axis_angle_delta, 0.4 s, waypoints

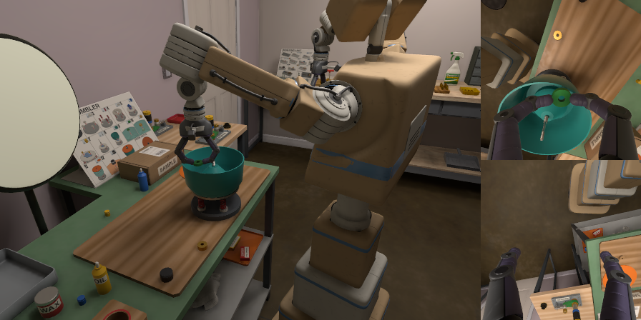R 317 -350 1156, 0 0 -100, 0 100 0, 126, tips 0 -74 146, 0 74 147. L 383 303 1077, 0 0 -100, 76 65 0, 23, tips 0 21 130, 0 -19 130. Base. Camera -222 863 1495, 56 -70 -45, -79 -62 -1

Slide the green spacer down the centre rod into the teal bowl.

right position: 0.0 -0.1 0.0; rotation: 1.00 -0.07 0.04 0.1
left position: 2.6 -9.2 1.9; rotation: -0.02 -0.01 1.00 21.8; gripper: 0.8; thumb: 0.0 -0.6 -0.2; index: 0.0 0.8 -0.3
base: 0.0 0.0 0.0
